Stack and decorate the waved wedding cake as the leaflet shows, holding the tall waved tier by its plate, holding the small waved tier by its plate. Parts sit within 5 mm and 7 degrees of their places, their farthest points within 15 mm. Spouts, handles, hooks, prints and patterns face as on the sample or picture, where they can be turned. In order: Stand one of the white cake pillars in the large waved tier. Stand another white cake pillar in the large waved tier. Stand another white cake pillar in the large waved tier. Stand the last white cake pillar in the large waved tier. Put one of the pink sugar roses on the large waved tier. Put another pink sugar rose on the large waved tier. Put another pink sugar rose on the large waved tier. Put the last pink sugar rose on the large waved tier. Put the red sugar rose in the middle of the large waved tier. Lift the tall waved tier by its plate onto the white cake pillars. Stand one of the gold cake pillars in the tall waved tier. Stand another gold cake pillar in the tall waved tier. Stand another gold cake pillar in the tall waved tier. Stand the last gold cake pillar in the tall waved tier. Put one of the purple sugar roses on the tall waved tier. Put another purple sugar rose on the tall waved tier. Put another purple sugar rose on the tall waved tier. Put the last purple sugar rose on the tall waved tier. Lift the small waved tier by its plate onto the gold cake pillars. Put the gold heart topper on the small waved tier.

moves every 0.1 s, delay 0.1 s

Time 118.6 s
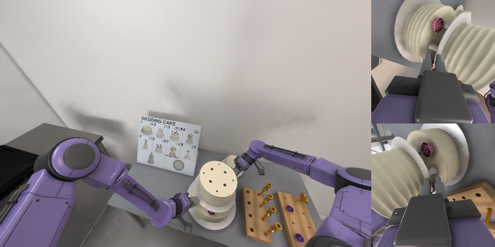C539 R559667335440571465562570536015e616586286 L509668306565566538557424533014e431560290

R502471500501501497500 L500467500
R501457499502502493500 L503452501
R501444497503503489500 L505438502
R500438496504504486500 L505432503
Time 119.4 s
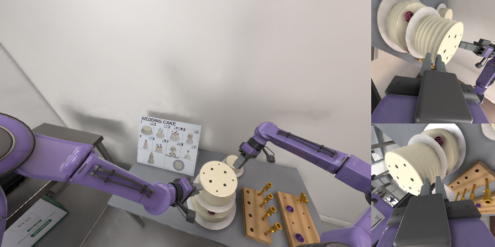C539 R560636334455586474578551535015e622577275 L511633307566565538556424532014e426532276

R501460497508508481500 L506451503
R501462497508508481500 L504466502
R502462497508508480500 L502482502
R502462498509508481500
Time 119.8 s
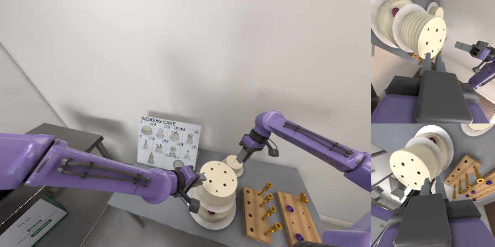C539 R560624333471595485589532532015e623575272 L513617308566565538556424533014e424521265

R502464498508508482500
R501467498508508483500
R501474497506506487500
R501482498504504491500
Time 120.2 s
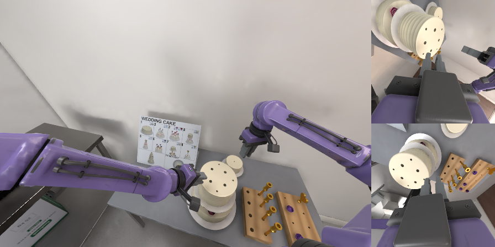C539 R561610332494600498597506524015e622572274 L513615309566565538556424533014e423520263

R501490499
R500496500500501498500
hold
hold
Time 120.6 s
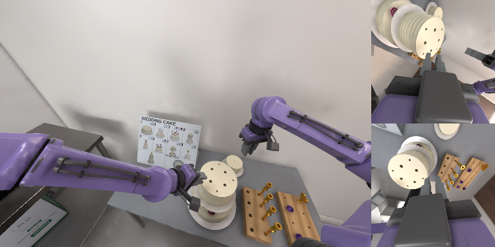C539 R561606332500600500598500521015e622571276 L513615309566565538556424532014e423520264

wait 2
L498499500
L492497503501502501500
L482494507501503503500
L470492512501505505500
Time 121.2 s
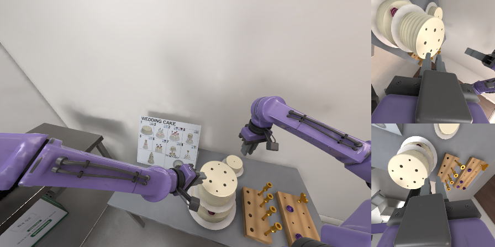C539 R561607332500600500598500521015e621571276 L513615309566565538556424532014e422520263

L457491515501506508500
L443491517501507511500
L429493516501508514500e453503475
L415497513500508517500e446509470
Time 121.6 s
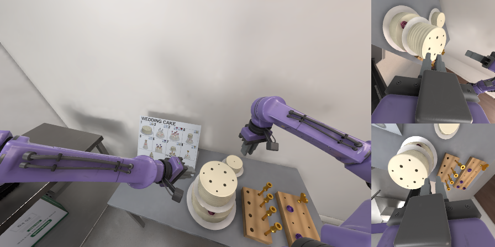C539 R561607332500600500598500521015e621571276 L502613313564568535563427528014e412520259

L402503509498507520500e442516466
L390509503496505522500e443522462
L384515495494504524500e445527459
L381521486492504525500e449533459
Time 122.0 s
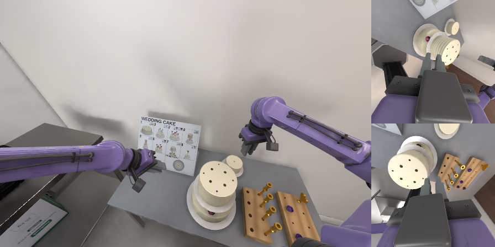C539 R561607332500600500598500521015e621571276 L469612317551581529580443521014e393525248

L384527478490503525500e454537459
L389530472489502524500e461540462
L399532468488502522500e467541465
L411531467488502521500e473540469
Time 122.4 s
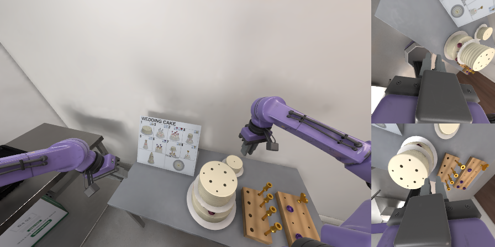C539 R561607332500600500598500521015e622571276 L430620311528594518592469522014e376538233

L426530468488502518500e479537474
L441525472490501516500e485532480
L456520477492501512500e490525485
L470514483494501509500e494516490
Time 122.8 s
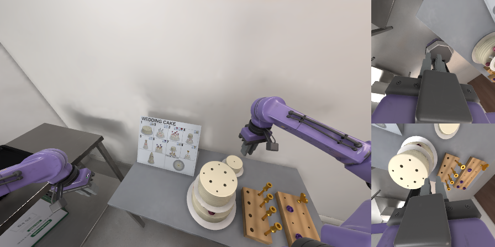C539 R561607332500600500598500521015e622571276 L403631300508600506597491522014e367552223

L483508490e498508496
Le500502499
hold
hold
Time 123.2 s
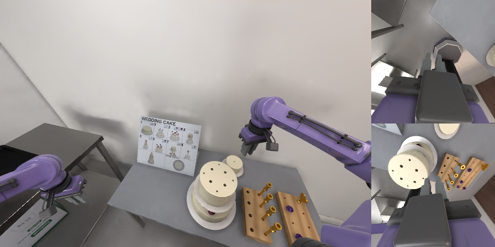C539 R561607332500600500598500521015e622571276 L395634296501600501598499521014e366556220

hold
B500500499
B500500493
B500500483
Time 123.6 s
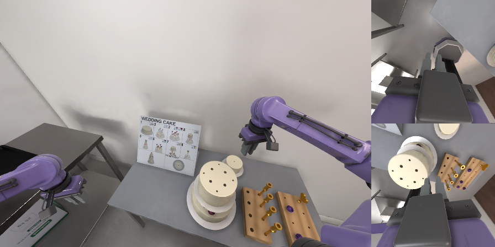C539 R561607332500600500598500521015e621571276 L395634296500600500598500521014e366556220

B501500470
R502500499 B501500458
B501500447
R502500499 L501500501 B501500437
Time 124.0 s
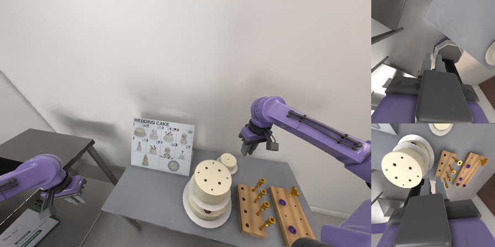C539 R561607332500600500598500521015e622571277 L395634296500600500598500521014e366556221

B502500430
L501500501 B502500424
R501500500 B502500421
B502500419
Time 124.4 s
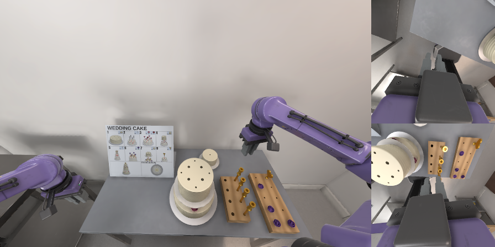C539 R561606331500600500598500521015e622571276 L395634296500600500598500521014e366555221

B502500419
B502500421
B502500425
B501500432
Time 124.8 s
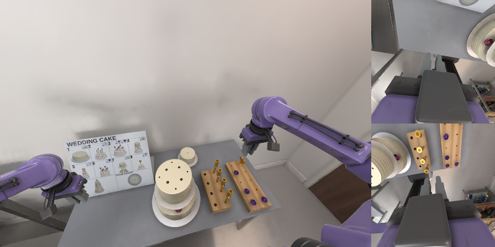C539 R562607331500600500598500521015e622571276 L395634296500600500598500521014e366555221

B501500440
R499500500 B501500450
B501500460
L499500499 B501500472
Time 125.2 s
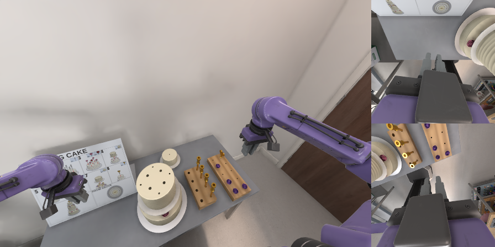C539 R562607331500600500598500521015e623571274 L395634296500600500598500521014e366555223

B501500485
R498500500 L498500498
hold
L499500499
